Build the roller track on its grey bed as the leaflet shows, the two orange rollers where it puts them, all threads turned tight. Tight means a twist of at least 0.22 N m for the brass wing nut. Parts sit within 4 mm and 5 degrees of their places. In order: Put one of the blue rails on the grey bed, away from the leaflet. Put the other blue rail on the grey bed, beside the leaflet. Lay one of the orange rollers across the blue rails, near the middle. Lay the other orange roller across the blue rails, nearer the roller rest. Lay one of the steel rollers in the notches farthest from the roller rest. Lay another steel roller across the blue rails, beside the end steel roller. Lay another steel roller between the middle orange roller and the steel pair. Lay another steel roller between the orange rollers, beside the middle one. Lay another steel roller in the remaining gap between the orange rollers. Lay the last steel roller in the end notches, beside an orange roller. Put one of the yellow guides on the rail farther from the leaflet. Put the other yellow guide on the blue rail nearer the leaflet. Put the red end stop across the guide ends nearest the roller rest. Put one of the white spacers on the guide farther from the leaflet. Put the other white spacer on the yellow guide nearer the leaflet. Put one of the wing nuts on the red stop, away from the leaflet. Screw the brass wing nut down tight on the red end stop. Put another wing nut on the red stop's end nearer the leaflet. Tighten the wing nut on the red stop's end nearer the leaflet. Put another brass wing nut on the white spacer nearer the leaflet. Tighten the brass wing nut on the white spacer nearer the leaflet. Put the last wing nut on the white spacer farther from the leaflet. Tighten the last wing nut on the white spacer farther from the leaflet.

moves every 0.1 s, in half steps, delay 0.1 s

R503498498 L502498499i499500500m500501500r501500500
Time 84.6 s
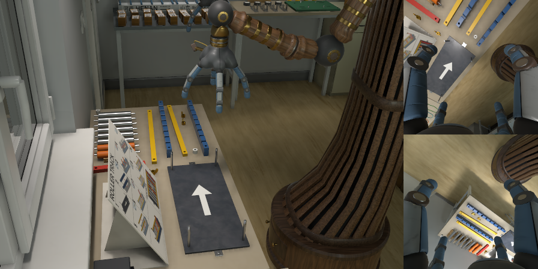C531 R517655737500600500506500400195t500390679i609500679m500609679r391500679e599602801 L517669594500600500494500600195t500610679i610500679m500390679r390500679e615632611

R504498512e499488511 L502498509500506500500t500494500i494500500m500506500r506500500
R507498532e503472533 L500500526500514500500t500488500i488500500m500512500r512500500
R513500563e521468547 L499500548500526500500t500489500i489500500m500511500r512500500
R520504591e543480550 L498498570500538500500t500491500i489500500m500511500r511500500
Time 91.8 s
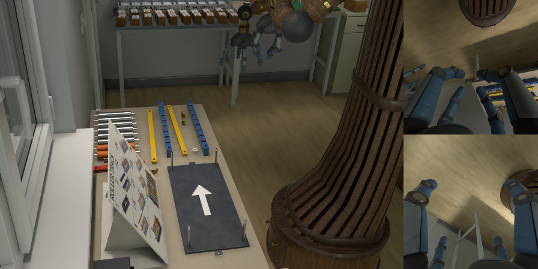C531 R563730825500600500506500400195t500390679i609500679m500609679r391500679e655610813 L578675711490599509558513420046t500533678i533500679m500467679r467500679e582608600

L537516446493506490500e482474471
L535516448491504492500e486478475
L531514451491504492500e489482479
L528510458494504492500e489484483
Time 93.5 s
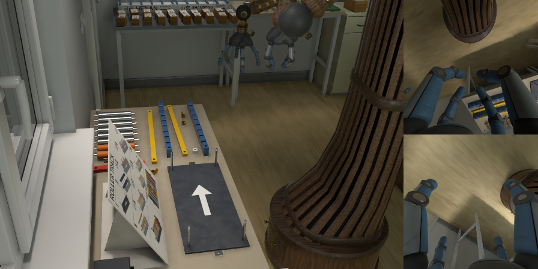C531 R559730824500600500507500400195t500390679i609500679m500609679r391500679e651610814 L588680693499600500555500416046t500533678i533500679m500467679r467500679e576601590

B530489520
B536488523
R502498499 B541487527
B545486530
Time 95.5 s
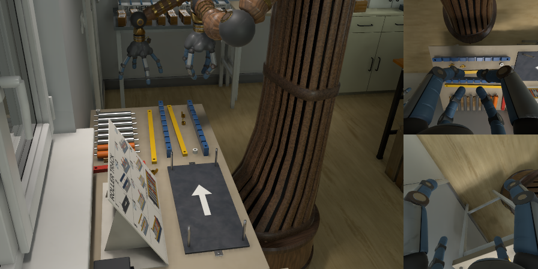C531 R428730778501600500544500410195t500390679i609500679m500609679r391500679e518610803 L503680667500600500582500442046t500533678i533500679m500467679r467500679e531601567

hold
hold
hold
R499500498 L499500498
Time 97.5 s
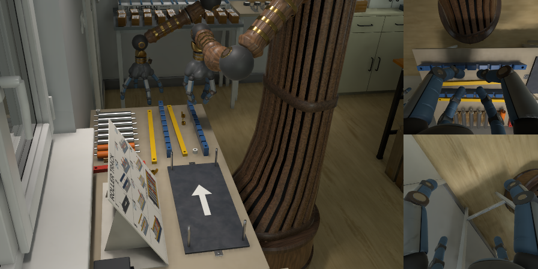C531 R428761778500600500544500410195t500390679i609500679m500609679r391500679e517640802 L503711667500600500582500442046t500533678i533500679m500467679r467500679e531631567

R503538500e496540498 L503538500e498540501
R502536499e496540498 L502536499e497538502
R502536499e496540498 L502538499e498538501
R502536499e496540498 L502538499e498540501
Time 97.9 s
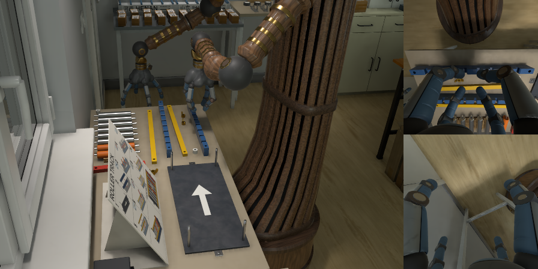C531 R428770778500600500544500410195t500390679i609500679m500609679r391500679e517649802 L503720667500600500582500442046t500533678i533500679m500467679r467500679e531640567

R503536500e497540500 L504538499e498540501
R503534500e497540500 L504534499e497540500
R503526500e498538504 L502528499e496536501
R502516499e497526502 L502518499e496526501
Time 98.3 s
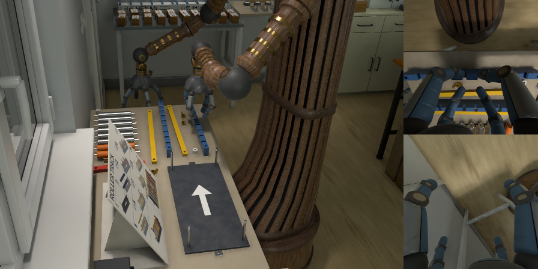C531 R429777778500600500544500410195t500390679i609500679m500609679r391500679e517655802 L504727667500600500582500442046t500533678i533500679m500467679r467500679e531646567

hold
hold
hold
hold
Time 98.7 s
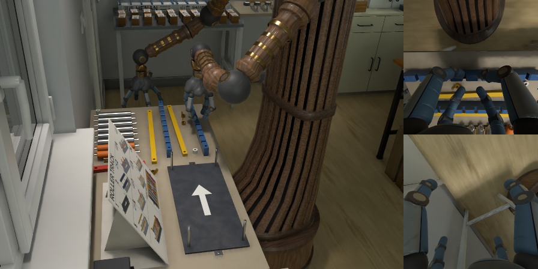C531 R428778778500600500544500410195t500390679i609500679m500609679r391500679e517658803 L503728667500600500582500442046t500533678i533500679m500467679r467500679e531650567

hold
L498514497
L494528492
L494532489500498500500
L494530492
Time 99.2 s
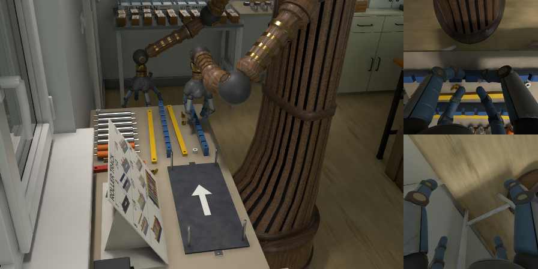C531 R428778778500600500544500410195t500390679i609500679m500609679r391500679e517658803 L503732666500600500582500442046t500533678i533500679m500467679r467500679e531650567

L498528497
L502526499
L503526500
L503524498
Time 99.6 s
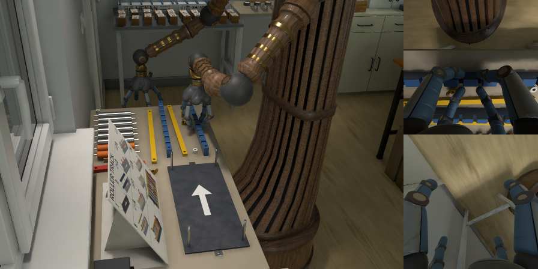C531 R429778778500600500544500410195t500390679i609500679m500609679r391500679e517658803 L502738665500600500582500443046t500533678i533500679m500467679r467500679e533652567

L503514498
hold
hold
Lt500498500i497500500m500503500r503500500
Lt500496500i495500500m500505500r505500500
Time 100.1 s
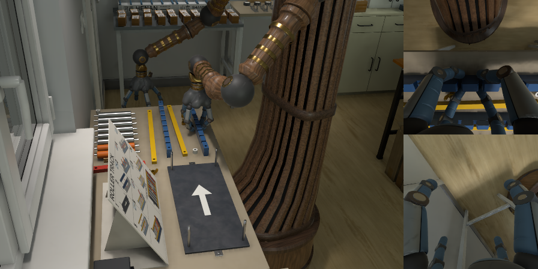C531 R429778778500600500544500410195t500390679i609500679m500609679r391500679e517658803 L502741665500600500582500443046t500533678i533500679m500467679r468500679e534653568

Li495500500m500505500r505500500
Lt500496500i495500500m500505500r505500500
Lt500501500i500500499m500505500r505500500
Lm500505500r505500500
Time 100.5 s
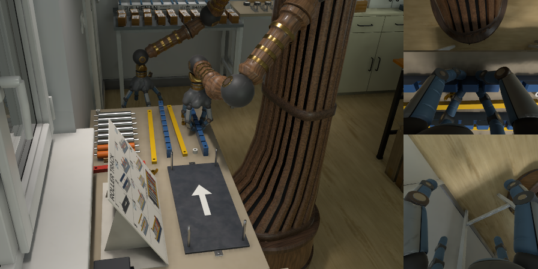C531 R429778778500600500544500410195t500390679i609500679m500609679r391500679e517658803 L502741665500600500582500443036t500528679i528500679m500473679r473500679e534653568

Li502500500m500506500r506500500
Lt500501500m500506499r506500499
Lt500497499i496500499m500504498r504500498
Lt500493498i490499496m500509495r509500495
Lt500490495i485499493m500513492r513500492
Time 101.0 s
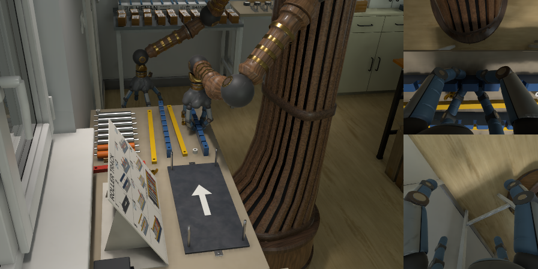C531 R429779778500600500544500410195t500390679i609500679m500609679r391500679e517658803 L502741665500600500582500443032t500530679i529501679m500478679r478500679e534653568

Lt500491496m501513493r513501493
hold
Li489498495m503511494r511503494
hold
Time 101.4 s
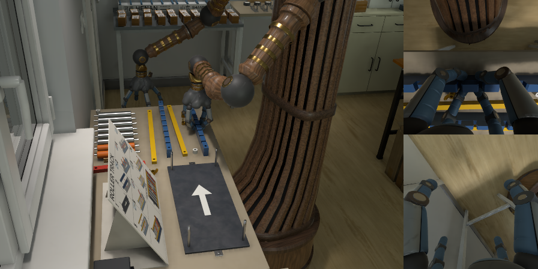C531 R429778778500600500544500410195t500390679i609500679m500609679r391500679e517658803 L502742665500600500582500443028t500528678i526502678m498480677r480498678e534653568

hold
L504494499
L513480490
L524466479e505484474
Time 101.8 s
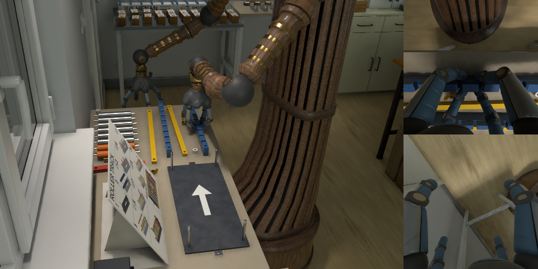C531 R428779778500600500544500410195t500390679i609500679m500609679r391500679e517658803 L502741665500600500582500443028t500528678i526502678m498480677r480498677e534653568

L543456464i489496494m504510494r510504494e514478456
L559450449t500491495i487496493m504512493r512505493e528476441
L564450436t500489495i485496492m504514492r514505492e538472431
L562454427t500488494i483496491m504516491r516505491e542464427
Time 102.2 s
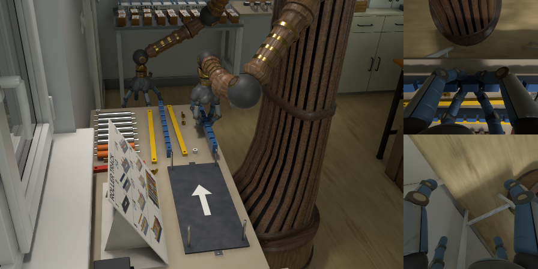C531 R429779778500600500544500410195t500390679i609500679m500609679r391500679e517658803 L513730655499600500582501443027t500527677i526502677m499480677r480499677e540648554

L555460417e549456422
L546466409i483495491e552448420
L538472402e557442420
L533476402e563436421
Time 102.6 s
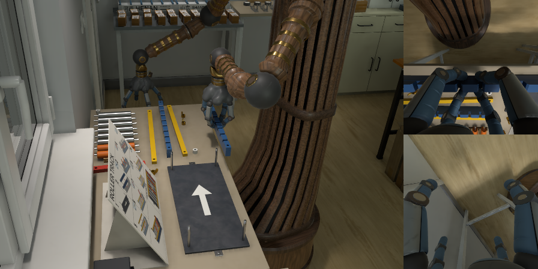C531 R429779778500600500544500410195t500390679i609500679m500609679r391500679e517658802 L523724638499600500582501443027t500527677i526501677m499480677r480499677e549640541

L529478400e567432426
L525480398e570428431
L521482396i483494491m505515492r515506491e572422437
L518482395e573418444
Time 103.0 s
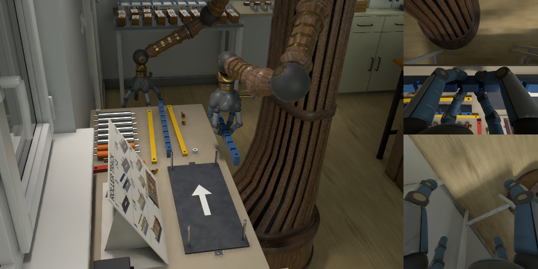C531 R429778778500600500544500410195t500390679i609500679m500609679r391500679e517658803 L529719613500600500582500443027t500527677i526501677m499480677r480499677e569621521

L515484398
L512484397
L509486394
L507486394i483494491r515507492
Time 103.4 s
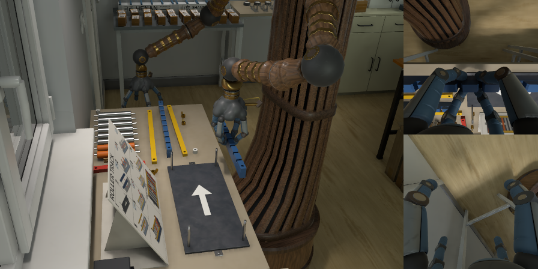C531 R429778778500600500544500410195t500390679i609500679m500609679r391500679e517658802 L531716594500600500582500443027t500527677i526501677m499480677r480499677e582608514

L502488395
L498490396e545430486
L496490397e538436491
L496490397e534442494
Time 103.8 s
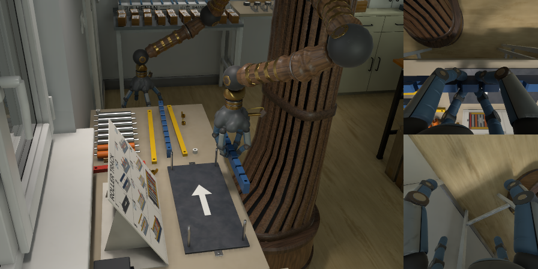C531 R429778778500600500544500410195t500390679i609500679m500609679r391500679e517658802 L531715571500600500582500443027t500527677i526501677m499480677r480499677e595593510

L497492404e528450496
L497494414t499488494i483493491m506515492r515508492e522462499
L497496434e514474499
L499498450e507482500
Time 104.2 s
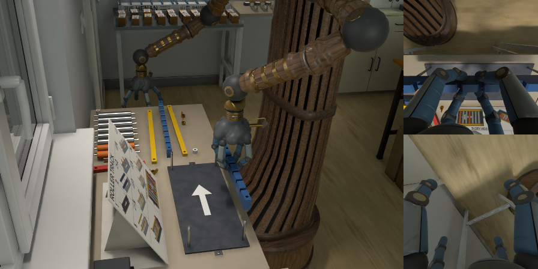C531 R429778778500600500544500410195t500390679i609500679m500609679r391500679e517658802 L530714551500600500582500443027t500527677i526501677m498480677r480499677e602582509

L498502464
L499504473
L502504486
L502504496t499488494i483492491m507515492r515509492
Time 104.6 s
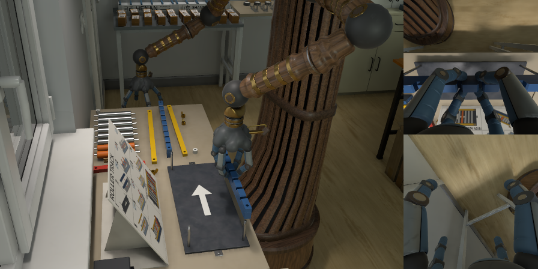C531 R429778778500600500544500410195t500390679i609500679m500609679r391500679e517658802 L529715543500600500582500443027t500527677i526501677m498480677r480499677e603580509

hold
L501500502
hold
hold
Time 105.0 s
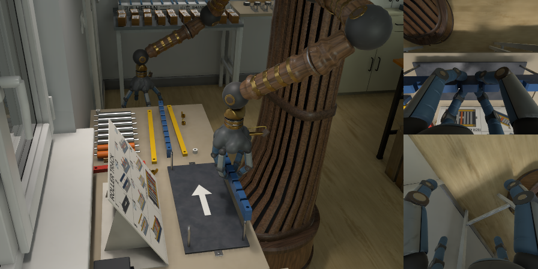C531 R429778778500600500544500410195t500390679i609500679m500609679r391500679e517658802 L529716543500600500582500443027t500527677i526501677m499480677r480499678e603581509

hold
hold
Lt499487493m508515492
L502496503
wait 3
L501500502
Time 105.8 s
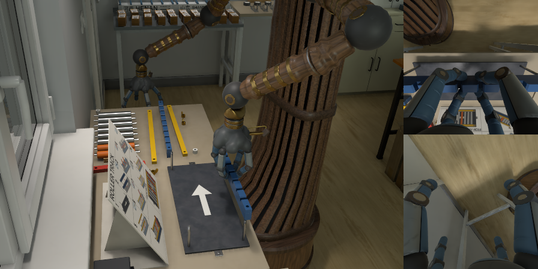C531 R429778778500600500544500410195t500390679i609500679m500609679r391500679e517658802 L529716543500600500582500443027t500527677i526500677m499480678r480499678e603581509

L501504502
L501508502t499488494i483491491m509515492r515510492
L502508503
L502508503498502501500t499488494
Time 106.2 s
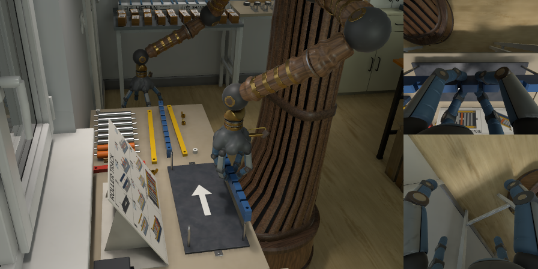C531 R429778778500600500544500410195t500390679i609500679m500609679r391500679e517658802 L529718544500600500582500443027t500527677i526500677m499480678r480499678e603582509

L501506502t499488493
L501506502t499488493r515511491
L503508500t499488493m510515491
L503508500t499488494
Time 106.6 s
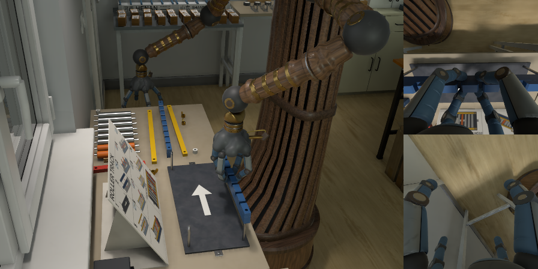C531 R429778778500600500544500410195t500390679i609500679m500609679r391500679e517658802 L529720544500600499582500442027t500527677i526500677m499480678r480499678e603584509

L503508500t499488494e507522502
L501504502t499488494e517526502
L501502502501498502500t499488494e516530505
L503500500t499487494m510515492e512518503
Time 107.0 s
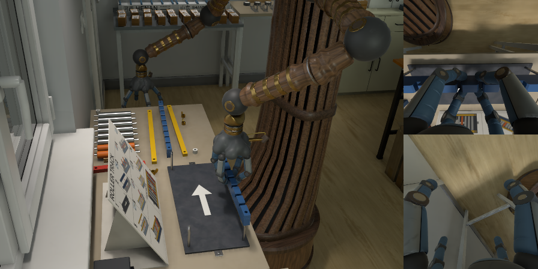C531 R429778778500600500544500410195t500390679i609500679m500609679r391500679e517658802 L529722544500600499582500443027t500527677i526500677m499480678r480499678e605588509

L503500500500500500500t499487494e504512502
L501500502500502500500t499488494r514511492e498508501
L501502502500502500500t499488494e494500499
Lt499487493i483490490
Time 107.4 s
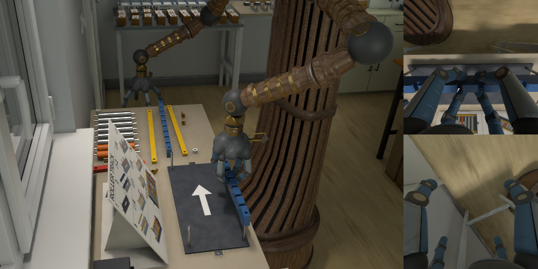C531 R429778778500600500544500410195t500390679i609500679m500609679r391500679e517658802 L529722544499600500582500442027t500527677i526500677m499480678r480499678e607591510

L501504502t499487493
L501506502500498500500t499487494m511515492
L503506500t499488494m511514492
Lt498488494i483490491
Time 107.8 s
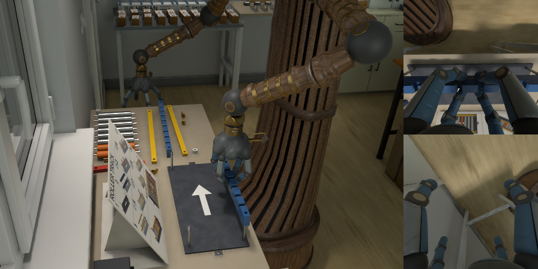C531 R429778778500600500544500410195t500390679i609500679m500609679r391500679e517658802 L529722544500600500582500443027t500526677i526500677m499480678r480499678e606590510

L503508500t498488493
Lt498488493
L502498499t498488494
L503498498t498488494
Lt498488494m511515492
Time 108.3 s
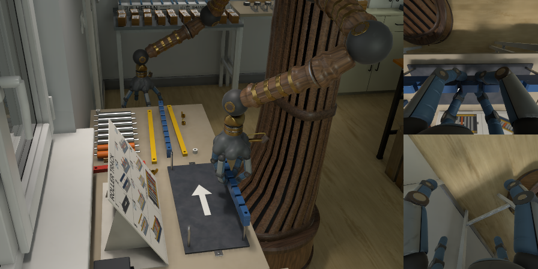C531 R429779778500600500544500410195t500390679i609500679m500609679r391500679e517658802 L529722544500600500582500443027t500527677i526500677m499480678r480499678e607590510

Lt498488494
Lt498488494
Lt498488494
Lt498488493
L503496500500500503500t498488493
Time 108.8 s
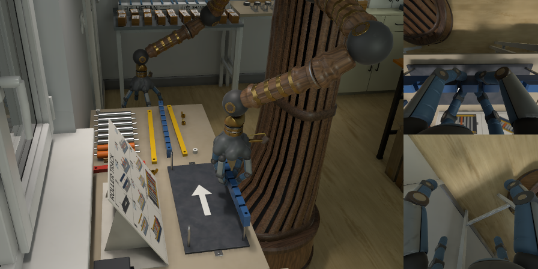C531 R429778778500600500544500410195t500390679i609500679m500609679r391500679e517658803 L529723543500600500582500443027t500527677i526500677m499480678r480499678e607591510

L501494502501500504500t498488494
L502494503501500504500t498488494m511516491
Lt498488494
L503498500t498488494
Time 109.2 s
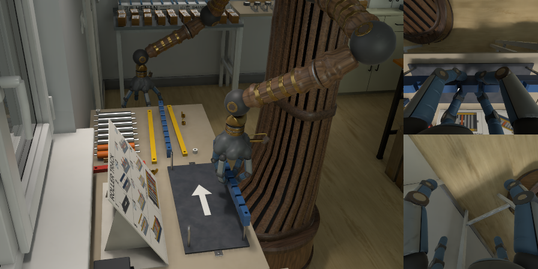C531 R429778778500600500544500410195t500390679i609500679m500609679r391500679e517658803 L529722544497600500582502443027t500527677i526500677m499480678r480499678e609591510

L502500499500498500500t498488494
Lt498488494
L503498500500500500500t498488494
L503498500500502500500t498488494
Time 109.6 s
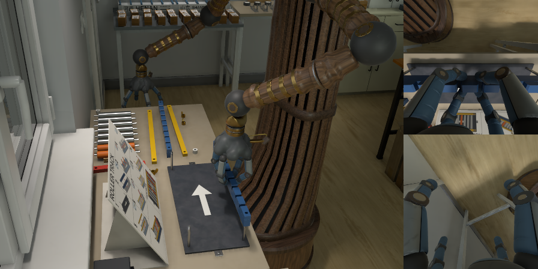C531 R429778778500600500544500410195t500390679i609500679m500609679r391500679e517658803 L529722543497600500582502443027t500527677i526500677m499480678r480499678e609591510

L502500503500504500500t498488494
Lt498488494
L501500502500498500500t498488494
Lt498488494
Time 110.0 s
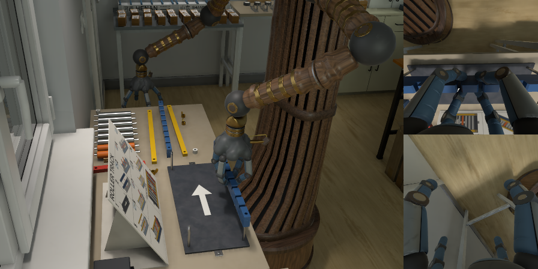C531 R429778778500600500544500410195t500390679i609500679m500609679r391500679e517658803 L529723544497600500581502442027t500527677i526500677m499480678r480499678e609591510

L502498499500498500500t498488494
L502498499t498488494
L501500502t498488494
L502500503500502500500t498488494
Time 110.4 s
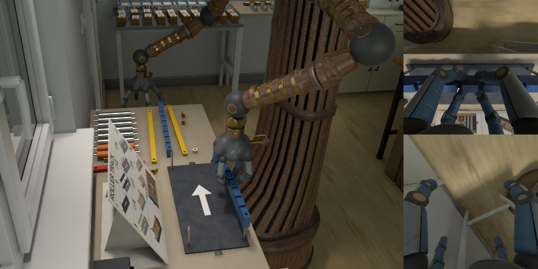C531 R429778778500600500544500410195t500390679i609500679m500609679r391500679e517658803 L529723543497600500582502443027t500527677i526500677m499480678r480499678e609592510

Lt498488494
Lt498488494
Lt498488494
Lt498488494
L501500502t498488494
L501504502500500503500t498488494
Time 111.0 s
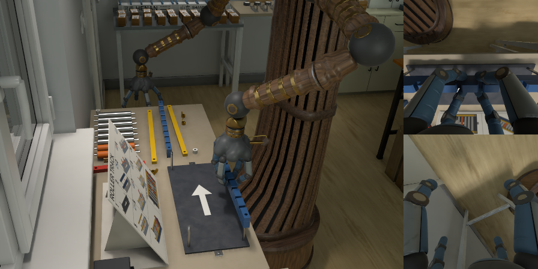C531 R429778778500600500544500410195t500390679i609500679m500609679r391500679e517658803 L529724543497600500582502442027t500527677i526500677m499480678r480499678e609592510

L503506500t498488494
L503506500t498488494
L500508500t498488494
L500508500t498488494
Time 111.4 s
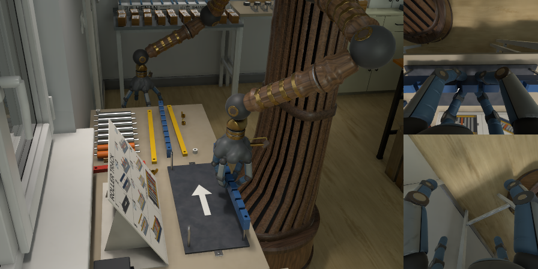C531 R429778778500600500544500410195t500390679i609500679m500609679r391500679e517658803 L529726543496600500582503442027t500527677i526500677m499480678r480499678e609594510

L503508500t498488494
L503506500t498488494
L501506502t498488494
L501508502t498488494
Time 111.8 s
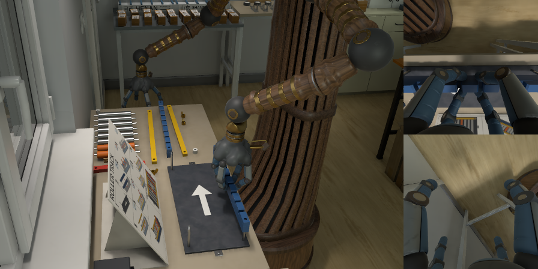C531 R429778778500600500544500410195t500390679i609500679m500609679r391500679e517658803 L529728543496600500582503442027t500527677i526500677m499480678r480499678e609595511

L501508502t498488494
L503508500t498488494
L503506500t498488494
L503506500t498488494
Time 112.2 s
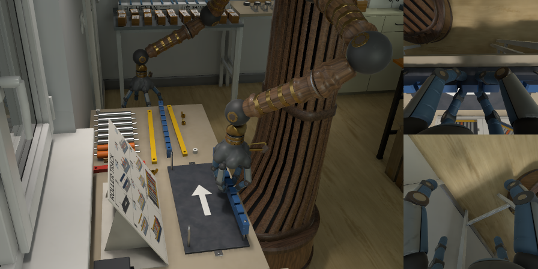C531 R429778778500600500544500410195t500390679i609500679m500609679r391500679e517658803 L529731543496600500582503442027t500527677i526500677m499480678r480499678e609598511

L500508500t498488494
L500508500t498488494
L501506502t498488494
L502506503t498488494
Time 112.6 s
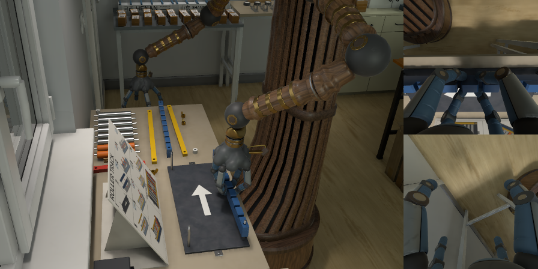C531 R429778778500600500544500410195t500390679i609500679m500609679r391500679e517658803 L529733543496600500582503442027t500527677i526500677m499480678r480499678e608599511

L501508502t498488494
L503508500t498488494
L503508500t498488494
L503506500t498488494m511516490e504518505
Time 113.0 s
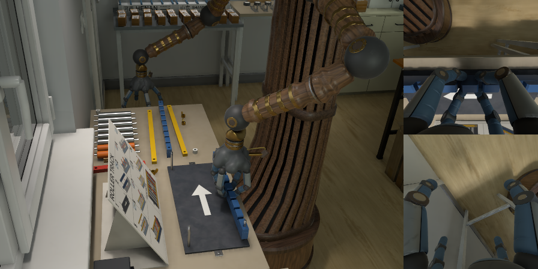C531 R429778778500600500544500410195t500390679i609500679m500609679r391500679e517658803 L529735544496600500582503442027t500527677i526500677m499480678r480499678e608601511

L503506500t498488494e515530509
L503508500t498488494e515530509
L500508500t498488494m511515491e505522506
L501508502t498488494
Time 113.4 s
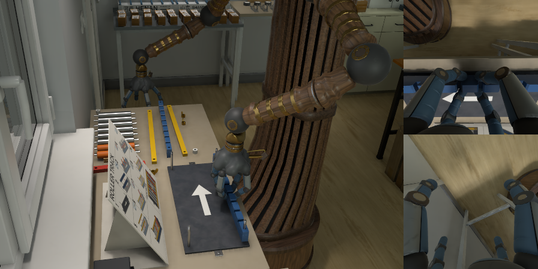C531 R429778778500600500544500410195t500390679i609500679m500609679r391500679e517658803 L529738543496600500582503442027t500527677i526500677m499480678r480499678e611606513

L501506502t498488494
L503506500t498488494m511516491
L503504500t498488494
Lt498488494
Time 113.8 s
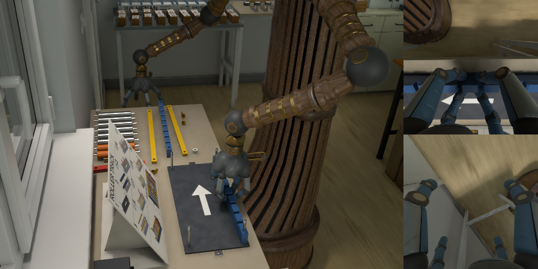C531 R429778778500600500544500410195t500390679i609500679m500609679r391500679e517659803 L529740543496600500582503442027t500527677i526500677m499480678r480499678e611608513

Lt498488494
Lt498488494
L501502502t498490495i484495492m505515492r513505493
Lt499495498i493496497m504507497r506504497
L503500500t500501500i501500500m501500500r500501500
Lm501499500r499501500
L502500499t500502500i502500500m501498500r499501500
L502498499t500502500i502499500m501498500r498501500
